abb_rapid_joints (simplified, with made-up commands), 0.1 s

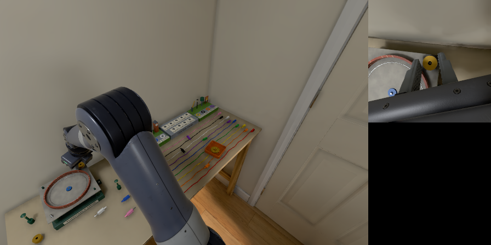R joints -11 36 83 11 34 -21, 617 135 872, 43 19 -88, 41 -91 0, 31. Torso joints 390. Base. Camera 6 97 1428, 59 -52 -62, -66 -75 0
MoveAbsJ [-11.2,36.0,82.8,11.0,34.1,-20.9], v10, fine, tool0;
g_MoveTo 30.7;
Set_torso [390.0];
Set_base [0.0,0.0,0.0];

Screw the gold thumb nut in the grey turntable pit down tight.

MoveAbsJ [-7.4,37.9,79.9,24.4,41.3,-51.0], v600, fine, tool0;
Set_base [0.0,0.1,0.0];
